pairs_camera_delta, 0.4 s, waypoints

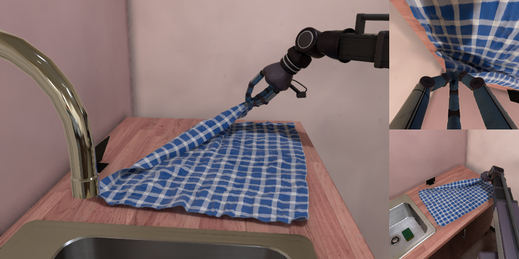R 178 -89 1146, -56 57 60, -63 17 -76, 0, tips 0 -8 148, 6 1 148, -9 5 150. Camera 369, -1 -95 -30

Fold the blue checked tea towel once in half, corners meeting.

position x=+45 y=+50 z=-7 rotation rx=-7.9 ry=+0.2 rz=-18.8 thumb thumb_x=+0 thumb_y=+10 thumb_z=-5 index index_x=-14 index_y=-6 index_z=-9 middle middle_x=+17 middle_y=-10 middle_z=-10
